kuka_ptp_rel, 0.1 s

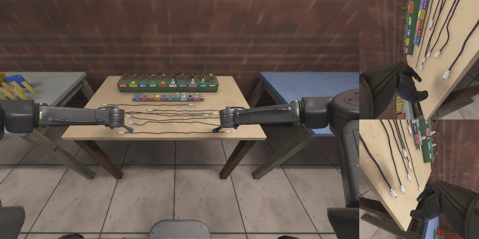R joints 99 40 -128 104 38 -77 70, 560 -279 913, 0 -61 -79, 100 1 -1, 15, tips 12 21 105, 13 58 105, 5 37 62, -8 34 55, -18 33 50. L joints 103 48 -133 104 36 -71 68, 557 346 914, -1 60 -80, -100 -2 0, 15, tips 13 -20 104, 13 -58 105, 5 -37 62, -8 -33 55, -18 -33 50. Torso joints 738. Base. Camera 134 1 1408, 68 0 -73, 1 -100 0

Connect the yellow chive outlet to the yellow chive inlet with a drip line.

R: PTP_REL {A1 -2.63, A2 -2.53, A3 -0.43, A4 -4.03, A5 -0.96, A6 0.24, A7 0.28}
L: PTP_REL {A1 -2.84, A2 -2.45, A3 -0.27, A4 -3.41, A5 -1.30, A6 -0.05, A7 1.01}
L: GRIP(14.3)
